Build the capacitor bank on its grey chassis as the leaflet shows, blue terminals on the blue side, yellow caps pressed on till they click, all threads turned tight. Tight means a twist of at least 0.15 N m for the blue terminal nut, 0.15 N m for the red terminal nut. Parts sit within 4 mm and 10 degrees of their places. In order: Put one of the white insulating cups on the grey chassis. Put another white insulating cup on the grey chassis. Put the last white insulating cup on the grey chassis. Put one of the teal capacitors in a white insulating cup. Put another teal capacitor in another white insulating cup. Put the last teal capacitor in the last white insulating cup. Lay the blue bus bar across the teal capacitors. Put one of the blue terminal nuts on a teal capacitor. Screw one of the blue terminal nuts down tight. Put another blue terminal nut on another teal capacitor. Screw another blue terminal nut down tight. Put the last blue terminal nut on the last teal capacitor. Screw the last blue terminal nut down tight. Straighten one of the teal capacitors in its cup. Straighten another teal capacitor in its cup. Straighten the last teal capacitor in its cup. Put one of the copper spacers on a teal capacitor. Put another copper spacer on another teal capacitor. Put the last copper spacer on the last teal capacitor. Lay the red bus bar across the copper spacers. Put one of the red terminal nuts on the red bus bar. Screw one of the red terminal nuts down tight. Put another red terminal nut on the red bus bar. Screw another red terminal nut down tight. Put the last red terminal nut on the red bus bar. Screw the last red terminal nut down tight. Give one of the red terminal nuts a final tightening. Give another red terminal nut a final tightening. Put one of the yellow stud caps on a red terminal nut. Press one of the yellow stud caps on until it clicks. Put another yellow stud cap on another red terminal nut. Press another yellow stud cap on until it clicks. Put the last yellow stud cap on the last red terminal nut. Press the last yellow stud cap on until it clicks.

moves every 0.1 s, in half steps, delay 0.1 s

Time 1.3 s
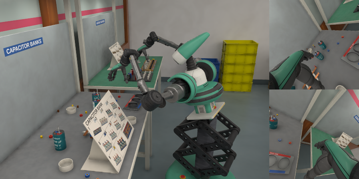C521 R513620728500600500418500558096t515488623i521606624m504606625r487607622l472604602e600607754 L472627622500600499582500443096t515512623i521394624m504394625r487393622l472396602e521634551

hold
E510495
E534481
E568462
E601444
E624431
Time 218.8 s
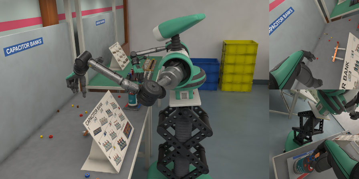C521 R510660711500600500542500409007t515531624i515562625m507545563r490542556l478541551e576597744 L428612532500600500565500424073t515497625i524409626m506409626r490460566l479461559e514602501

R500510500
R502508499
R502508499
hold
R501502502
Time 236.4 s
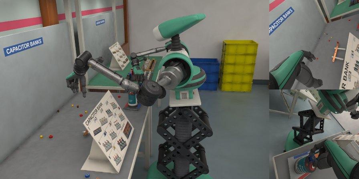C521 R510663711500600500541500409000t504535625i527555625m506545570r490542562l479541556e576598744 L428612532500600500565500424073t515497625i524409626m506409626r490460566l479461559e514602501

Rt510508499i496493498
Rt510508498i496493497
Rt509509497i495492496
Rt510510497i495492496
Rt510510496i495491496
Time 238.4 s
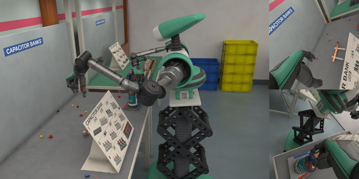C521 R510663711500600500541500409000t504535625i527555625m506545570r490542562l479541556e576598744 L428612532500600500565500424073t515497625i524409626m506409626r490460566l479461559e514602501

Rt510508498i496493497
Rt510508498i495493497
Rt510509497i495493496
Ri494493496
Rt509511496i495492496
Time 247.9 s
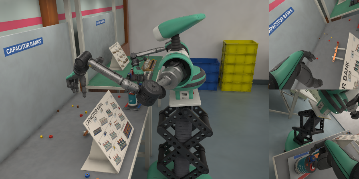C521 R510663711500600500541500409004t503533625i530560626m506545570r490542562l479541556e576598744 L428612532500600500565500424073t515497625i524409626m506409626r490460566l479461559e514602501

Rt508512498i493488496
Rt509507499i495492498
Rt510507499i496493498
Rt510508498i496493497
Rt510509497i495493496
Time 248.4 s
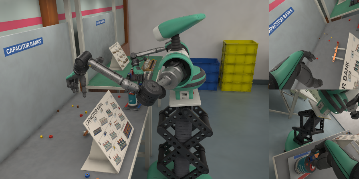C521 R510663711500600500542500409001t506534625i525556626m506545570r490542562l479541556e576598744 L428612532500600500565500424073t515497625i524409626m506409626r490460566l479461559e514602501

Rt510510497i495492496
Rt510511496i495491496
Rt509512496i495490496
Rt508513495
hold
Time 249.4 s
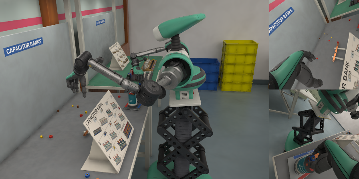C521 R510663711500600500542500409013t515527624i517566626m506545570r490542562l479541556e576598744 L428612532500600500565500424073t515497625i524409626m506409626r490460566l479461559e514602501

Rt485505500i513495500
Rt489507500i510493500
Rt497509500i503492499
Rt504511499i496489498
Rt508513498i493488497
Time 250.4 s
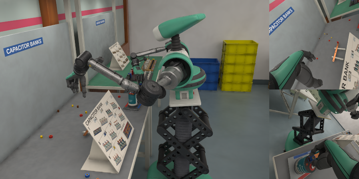C521 R510663711500600500542500409002t507533625i525557626m506545570r490542562l479541556e576598744 L428612532500600500565500424073t515497625i524409626m506409626r490460566l479461559e514602501

Rt510510496i494492496
Rt510511496
Rt509512496i497489496
Rt507513496
Rt501499500i497502500
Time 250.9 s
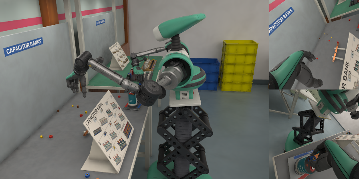C521 R510663711500600500542500409005t517532624i517560625m506545570r490542562l479541556e576598744 L428612532500600500565500424073t515497625i524409626m506409626r490460566l479461559e514602501

Rt499495500i498505500
Rt499494500i499506500
Rt495496500i502504500
Rt490499500i508500500
Rt486504500i513496500
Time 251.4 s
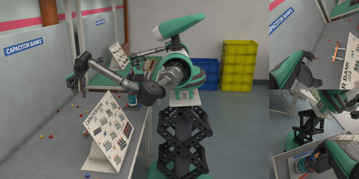C521 R510663711500600500542500409014t515526624i517566626m506545570r490542562l479541556e576598744 L428612532500600500565500424073t515497625i524409626m506409626r490460566l479461559e514602501

Rt487507500i512493500
Rt494508500i506493500
Rt502510499i499491498
Rt507512498i494488497
Rt509512498i494488497
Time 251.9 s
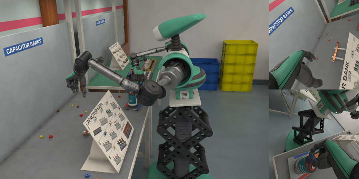C521 R510663711500600500541500409000t504536625i528555625m506545570r490542562l479541556e576598744 L428612532500600500565500424073t515497625i524409626m506409626r490460566l479461559e514602501

Rt509507499i495493498
Rt509507498i495493497
Rt510508498
Rt510509497i495493496
Rt510510496i494492496
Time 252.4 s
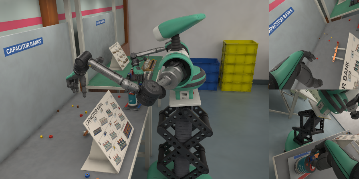C521 R510663711500600500542500409002t507533625i525557626m506545570r490542562l479541556e576598744 L428612532500600500565500424073t515497625i524409626m506409626r490460566l479461559e514602501

Rt510511496
Rt509512496i496490496
Rt508513496
hold
Rt501497500i498504500
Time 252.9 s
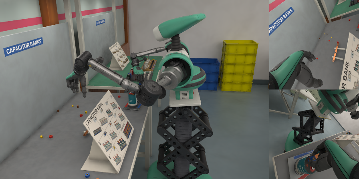C521 R510663711500600500542500409005t518532624i517560625m506545570r490542562l479541556e576598744 L428612532500600500565500424073t515497625i524409626m506409626r490460566l479461559e514602501

Rt499494500i498506500
Rt497494500i500505500
Rt492497500i505502500
Rt487502500i511498500
Rt486506500i513494500
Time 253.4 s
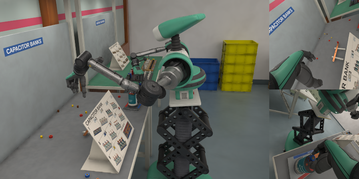C521 R510663711500600500542500409013t510527624i521566626m506545570r490542562l479541556e576598744 L428612532500600500565500424073t515497625i524409626m506409626r490460566l479461559e514602501

Rt491508500i509493500
Rt499509499i502492499
Rt505511499i495489498
Rt508512498i493488496
Rt509508499i495492497
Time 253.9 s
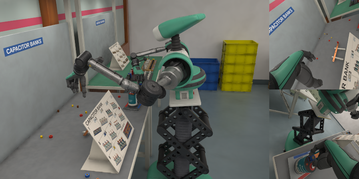C521 R510663711500600500541500409000t504535625i527555625m506545570r490542562l479541556e576598744 L428612532500600500565500424073t515497625i524409626m506409626r490460566l479461559e514602501

Rt509508499
Rt510508498i496493497
Rt510509497i495493497
Rt511509497i495492497
Rt510510496i494491496
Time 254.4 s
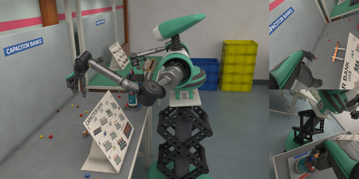C521 R510663711500600500542500409003t508533625i524558626m506545570r490542562l479541556e576598744 L428612532500600500565500424073t515497625i524409626m506409626r490460566l479461559e514602501

Rt510512496
Rt509513496i496490496
hold
Rt502498500i498502500
Rt500495500i499505500
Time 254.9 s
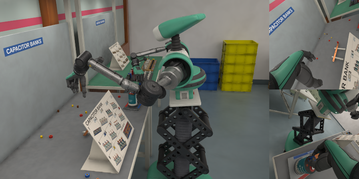C521 R510663711500600500542500409006t517532625i516561626m506545570r490542562l479541556e576598744 L428612532500600500565500424073t515497625i524409626m506409626r490460566l479461559e514602501

Rt499494500i499505500
R500502500t495496500i503503500
Rt489500500i509499500
Rt485505500i513495500
Rt488507500i512493500
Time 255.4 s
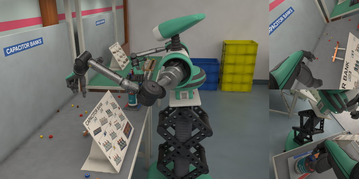C521 R510663711500600500542500409013t509527625i522565626m506545570r490542562l479541556e576598744 L428612532500600500565500424073t515497625i524409626m506409625r490460566l479461559e514602501

Rt496509499i505493499
Rt503511499i497490498
Rt508513498i493488497
Rt510509499
hold
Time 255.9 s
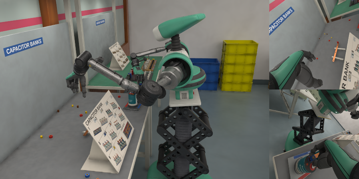C521 R510663711500600500541500409000t504535625i527555625m506545570r490542562l479541556e576598744 L428612532500600500565500424073t515497625i524409626m506409625r490460566l479461559e514602501

Rt510508498i496493497
Ri495493496
Rt510509497i494493496
Rt510510496i494492496
Rt510511496i495491496
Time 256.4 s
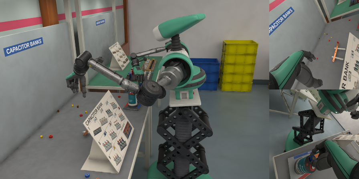C521 R510663711500600500542500409005t510532625i521559626m506545570r490542562l479541556e576598744 L428612532500600500565500424073t515497625i524409626m506409626r490460566l479461559e514602501

Rt509512496i496490497
Rt507513496
Rt502499499i498501500
Rt500496500i499503500
Rt500494500i499505500
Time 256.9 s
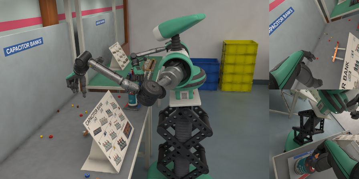C521 R510663711500600500542500409009t517530624i516563626m506545570r490542562l479541556e576598744 L428612532500600500565500424073t515497625i524409626m506409626r490460566l479461559e514602501

Rt497496500i501504500
Rt492499500i507501500
Rt487503500i512497500
Rt486507500i513494500
Rt492508500i507493499
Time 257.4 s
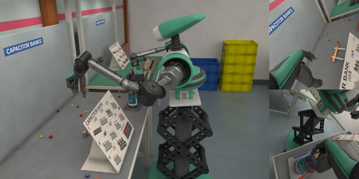C521 R510663711500600500542500409010t504529625i528563626m506545570r490542562l479541556e576598744 L428612532500600500565500424073t515497625i524409626m506409626r490460566l479461559e514602501

Rt501510499i500491498
Rt506512498i494488497
Rt509513498i494488497
Rt509508499i495493498
Rt510508498
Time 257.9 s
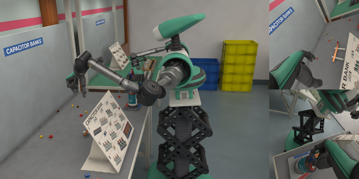C521 R510663711500600500541500409000t504535625i527555625m506545570r490542562l479541556e576598744 L428612532500600500565500424073t515497625i524409626m506409625r490460566l479461559e514602501

Rt510508498i495493497
Rt510509497i495493496
Rt510510497i495492496
Rt509511496i495491496
Rt509512496i496490496
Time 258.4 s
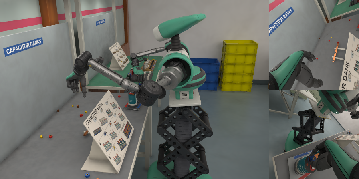C521 R510663711500600500542500409005t511532625i521559626m506545570r490542562l479541556e576598744 L428612532500600500565500424073t515497625i524409626m506409626r490460566l479461559e514602501

hold
Rt506513496
Rt501498499i498503500
Rt500495500i498505500
Rt499495500i499505500
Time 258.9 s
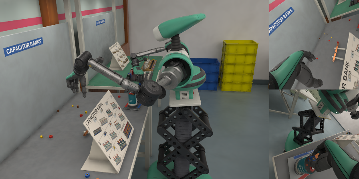C521 R510663711500600500542500409008t517530624i516563626m506545570r490542562l479541556e576598744 L428612532500600500565500424073t515497625i524409626m506409626r490460566l479461559e514602501

Rt494497500i504503500
Rt488501500i510499500
Rt485505500i513495500
Rt489507500i510493500
Rt497508499i503492499
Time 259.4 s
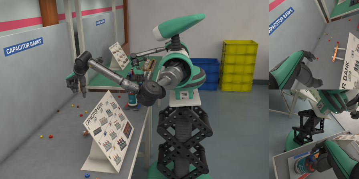C521 R510663711500600500542500409007t503531625i529562626m506545570r490542562l479541556e576598744 L428612532500600500565500424073t515497625i524409626m506409626r490460566l479461559e514602501

Rt504511499i496489498
Rt509513498i494487497
Rt510509499i495492498
hold
Rt509508498i496493497
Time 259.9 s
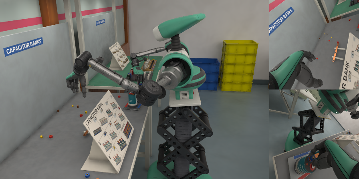C521 R510663711500600500542500409001t506534625i526555626m506545570r490542562l479541556e576598744 L428612532500600500565500424073t515497625i524409626m506409626r490460566l479461559e514602501

Rt509509497i496493496
Rt509510496i495493496
Rt509510496i495493496
Rt508511496i495492497
Rt508512496i496492497
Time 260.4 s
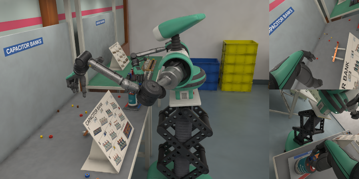C521 R511663711500600500542500409003t513532624i521557625m506545570r490542562l479541556e576598744 L428612532500600500565500424073t515497625i524409626m506409626r490460566l479461559e514602501

hold
Rt500497500i497504501
Rt497491501i498509501
Rt496490501i498510501
Rt495494500i502505500
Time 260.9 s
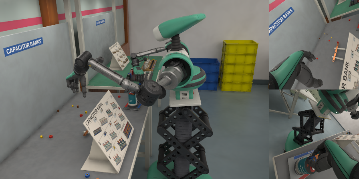C521 R510663711500600500542500409009t518530624i515564626m506545570r490542562l479541556e576598744 L428612532500600500565500424073t515497625i524409626m506409626r490460566l479461559e514602501

Rt490499500i508500500
Rt486504500i513496500
Rt487507500i512494500
Rt494508500i506493500
Rt502510499i499491498
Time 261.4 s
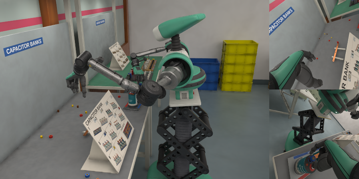C521 R510663711500600500541500409005t503532625i530560626m506545570r490542562l479541556e576598744 L428612532500600500565500424073t515497625i524409626m506409626r490460566l479461559e514602501

Rt507512498i494488496
Rt509513498i494488496
Rt509508499i496493498
Ri496494498
Rt509508498i495494497
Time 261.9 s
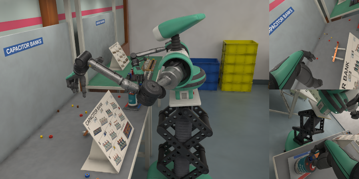C521 R510663711500600500541500409000t506535625i527554625m506545570r490542562l479541556e576598744 L428612532500600500565500424073t515497625i524409626m506409626r490460566l479461559e514602501

Rt509509497i494494497
Rt510509496
Rt509510496i495493497
Rt508511496i496492497
Rt505511496
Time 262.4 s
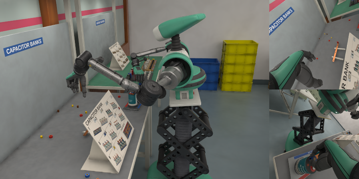C521 R511663711500600500542500409001t516534624i519555624m506545570r490542562l479541556e576598744 L428612532500600500565500424073t515497625i524409626m506409626r490460566l479461559e514602501

Ri499494498
Rt497490501i497511502
Rt496486502i497514502
Rt495487502i499512502
Rt491495501i506504500
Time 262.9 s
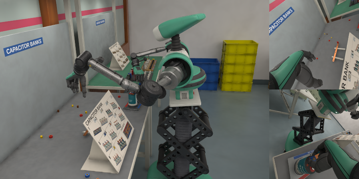C521 R510663711500600500542500409010t518529624i515564626m506545570r490542562l479541556e576598744 L428612532500600500565500424073t515497625i524409626m506409626r490460566l479461559e514602501

Rt487502500i512498500
Rt485506500i513494500
Rt490508500i508493500
Rt499509500i501492499
Rt505511499i495489498
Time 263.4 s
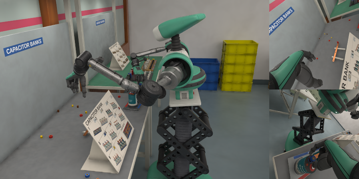C521 R510663711500600500541500409003t503533625i529558626m506545570r490542562l479541556e576598744 L428612532500600500565500424073t515497625i524409626m506409626r490460566l479461559e514602501

Rt509513498i494488497
Rt510508499i496493498
Ri496493497
Rt509508498i495493497
Rt510509497i495493496
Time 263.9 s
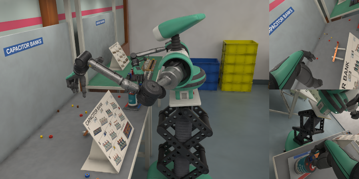C521 R510663711500600500542500409001t506534625i526555626m506545570r490542562l479541556e576598744 L428612532500600500565500424073t515497625i524409626m506409626r490460566l479461559e514602501

Rt510510496i494493496
Rt511510496
Rt510511496i495491496
Rt510512496
Ri498491497
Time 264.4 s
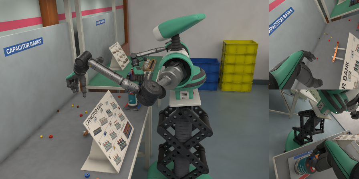C521 R511663711500600500542500409001t518535624i518556624m506545570r490542562l479541556e576598744 L428612532500600500565500424073t515497625i524409626m506409626r490460566l479461559e514602501

Rt499495501i498506502
Rt497490501i498510502
Rt496489501i498510501
Rt493494500i503505500
Rt488500500i509500500
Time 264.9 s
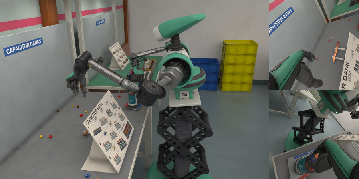C521 R510663711500600500542500409013t517527624i515565626m506545570r490542562l479541556e576598744 L428612531500600500565500424073t515497625i524409626m506409626r490460566l479461559e514602501

Rt485505500i513496500
Rt488507500i512493500
R500500500t496508500i505492499
Rt503510499i497490498
Rt508513498i493488496
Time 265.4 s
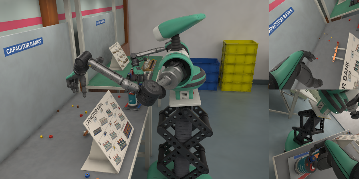C521 R510663711500600500541500409003t503533625i530558625m506545570r490542562l479541556e576598744 L428612532500600500565500424073t515497625i524409626m506409626r490460566l479461559e514602501

Rt510509499i494491498
Ri496493498
Rt509508498i496493497
Rt508509497i495494496
Rt508510497
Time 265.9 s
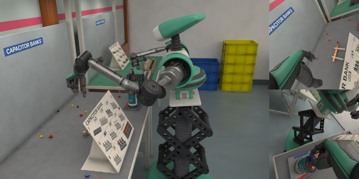C521 R510663711500600500542500409001t508533625i525555625m506545570r490542562l479541556e576598744 L428612532500600500565500424073t515497625i524409626m506409626r490460566l479461559e514602501

Rt508510496i495494497
Rt509511496i496494497
Rt507511496i496494498
hold
Rt498493501i497509503
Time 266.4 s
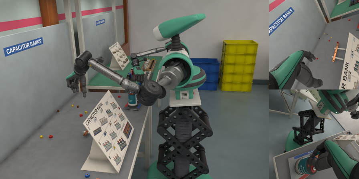C521 R511663711500600500542500409000t520539622i518552623m506545570r490542562l479541556e576598744 L428612532500600500565500424073t515497625i524409626m506409626r490460566l479461559e514602501

Rt497488502i497513503
Rt497487501i498514502
Rt495493500i501507500
Rt491498500i507501500
Rt487503500i512497500
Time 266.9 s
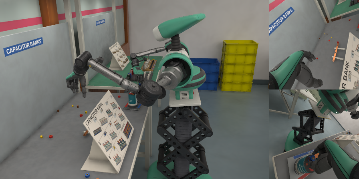C521 R510663711500600500542500409014t514526624i518566626m506545570r490542562l479541556e576598744 L428612531500600500565500424073t515497625i524409626m506409625r490460566l479461559e514602501

Rt486507500i513493500
Rt492508500i507493500
Rt500509500i500491499
Rt506512499i494488497
Rt508513498i493488496
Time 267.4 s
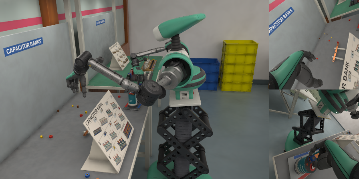C521 R510663711500600500541500409000t504535625i528555625m506545570r490542562l479541556e576598744 L428612532500600500565500424073t515497625i524409626m506409626r490460566l479461559e514602501

Rt509508499i495493498
Rt509508498
Rt510508498i496494497
Rt509509497i495494496
Rt509510496i495494496
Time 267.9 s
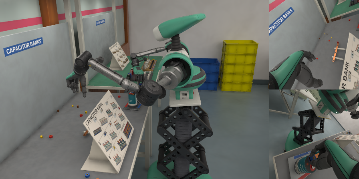C521 R510663711500600500542500409001t509534625i524555625m506545570r490542562l479541556e576598744 L428612532500600500565500424073t515497625i524409626m506409626r490460566l479461559e514602501

Ri495494497
Rt506510496i496494498
Rt504509496
Ri499497499
Rt497490502i497512503
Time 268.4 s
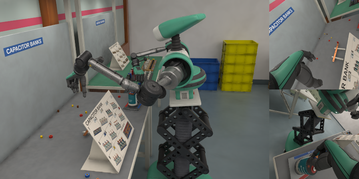C521 R511663711500600500542500409000t520539622i517551623m506545570r490542562l479541556e576598744 L428612532500600500565500424073t515497625i524409626m506409626r490460566l479461559e514602501

Rt497487502i497515503
Rt496487502i498513502
R497500500t492494500i504505500
Rt488500500i511499500
Rt486506500i514495500
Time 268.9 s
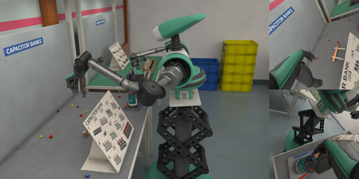C521 R510663711500600500542500409014t513526624i518566626m506545570r490542562l479541556e576598744 L428612531500600500565500424073t515497625i524409626m506409626r490460566l479461559e514602501

Rt489508500i510493500
Rt497509500i503492499
Rt504511499i496489498
Rt508513498i493488496
Rt510508499i495492498
